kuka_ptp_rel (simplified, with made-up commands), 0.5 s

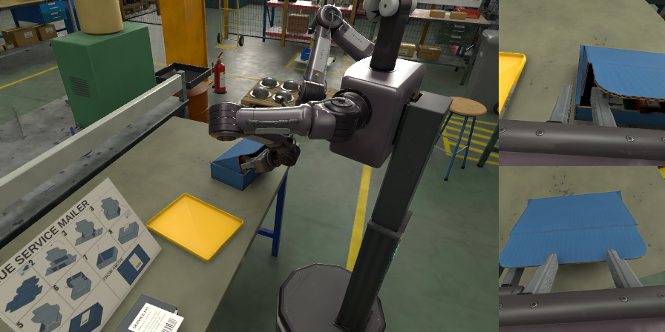R joints 122 -5 -118 124 -68 -21 33, 409 20 1070, 61 4 -79, 7 -100 0, 65. L joints 91 40 -133 133 -40 -85 -17, 426 157 1002, 84 6 -53, 7 -100 1, 24. Torso joints 839. Base. Camera -204 1014 1742, 48 -66 -58, -80 -60 3

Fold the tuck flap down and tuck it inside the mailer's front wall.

R: PTP_REL {A1 0.02, A2 0.34, A3 -0.15, A4 0.07, A5 0.23, A6 -0.08, A7 -0.31}
L: PTP_REL {A1 9.72, A2 19.10, A3 13.06, A4 -3.79, A5 -13.88, A6 44.82, A7 -10.23}
L: GRIP(19.8)
